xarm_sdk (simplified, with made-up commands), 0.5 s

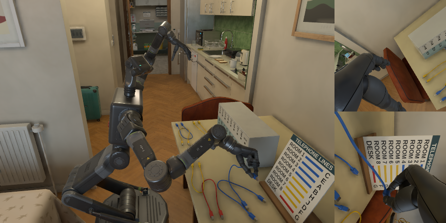R 566 -518 939, 18 -74 -65, 97 24 0, 0, tips 15 37 124, 16 57 125, 7 45 63, -10 43 56, -22 41 51. L 399 297 1266, 0 0 -100, -100 0 0, 96, tips 15 12 123, 21 -106 124, 4 -106 125, -13 -107 122, -28 -104 102. Base. Camera 136 -1223 1557, 10 91 -40, 99 -11 -2
right.set_servo_cartesian([565.5, -517.7, 938.7, -179.7, 49.1, 103.9])
right.set_gripper_position(0)
right.move_thumb(15.1, 37.1, 124.3)
right.move_index(15.9, 57.4, 125.4)
right.move_middle(6.8, 45.1, 62.6)
right.move_ring(-10.1, 42.6, 55.9)
right.move_little(-21.7, 41.4, 50.9)
left.set_servo_cartesian([399.2, 297.0, 1266.4, 179.9, 0.0, -90.0])
left.set_gripper_position(850)
left.move_thumb(15.0, 12.0, 123.1)
left.move_index(21.1, -105.7, 124.2)
left.move_middle(4.0, -106.2, 125.3)
left.move_ring(-12.5, -106.9, 121.5)
left.move_little(-28.1, -104.4, 102.2)
base.move(0.0, 0.0, 0.0)

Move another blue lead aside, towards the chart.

right.set_servo_cartesian([583.7, -583.8, 840.0, -179.8, 49.3, 103.9])
right.move_thumb(18.7, 65.9, 111.4)
right.move_index(21.7, 28.7, 110.6)
right.move_middle(6.8, 45.1, 62.5)
right.move_ring(-10.2, 42.8, 55.5)
right.move_little(-21.0, 40.6, 51.6)
left.set_servo_cartesian([399.0, 297.1, 1266.4, 179.9, 0.0, -90.0])
base.move(0.1, -0.2, 0.0)
